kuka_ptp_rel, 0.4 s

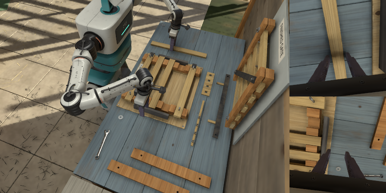R joints 90 72 -82 117 94 -97 46, 389 -329 129, 0 0 -100, 0 -100 0, 48. L joints 74 74 -86 123 81 -83 49, 360 324 21, 0 0 -100, 1 -100 0, 54. Torso joints 363. Base. Camera 594 -849 1023, -21 55 -81, 93 36 0

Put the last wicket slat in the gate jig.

R: GRIP(47.9)
L: PTP_REL {A1 -0.55, A2 -0.16, A3 -0.33, A4 -0.25, A5 -0.56, A6 0.59, A7 -0.01}
L: GRIP(28.1)
